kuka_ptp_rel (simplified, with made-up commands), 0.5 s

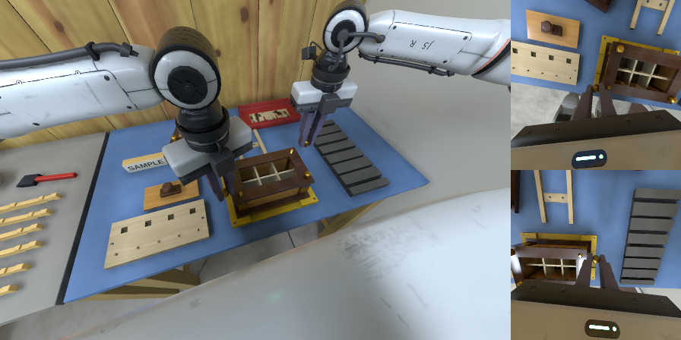R joints 101 59 -95 110 -83 92 -122, 428 -277 994, 0 0 -100, -13 -99 0, 17. L joints 95 11 -85 107 97 -94 115, 339 -18 1000, 0 0 -100, 30 -95 0, 17. Torso joints 381. Base. Head -19 54. Camera 139 -24 1340, 56 -19 -81, -32 -95 0

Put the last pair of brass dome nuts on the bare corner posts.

R: PTP_REL {A1 -2.59, A2 -5.48, A3 2.93, A4 0.05, A5 -0.57, A6 0.58, A7 -35.63}
R: GRIP(0.0)
L: PTP_REL {A1 0.69, A2 -6.12, A3 -2.05, A4 -5.43, A5 -0.25, A6 1.98, A7 43.30}
L: GRIP(0.5)
SET_torso({t1 0.9})
